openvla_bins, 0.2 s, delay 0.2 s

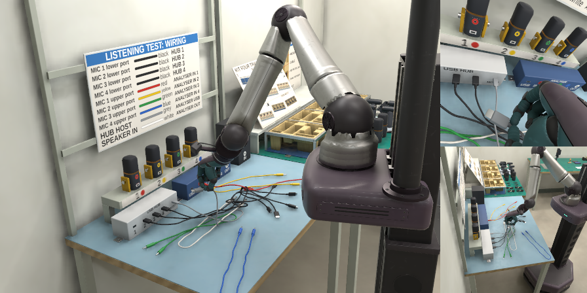R -47 137 1371, -12 95 27, -44 -30 85, 0, tips 16 37 106, 19 52 109, 7 45 63, -11 43 56, -22 42 51. Base. Camera 729, -4 -93 -35

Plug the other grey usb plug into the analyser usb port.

129 127 152 129 166 141 0 129 130 126 128 126 126 128 128 128 128 128 128 128 128 128 128 128 128
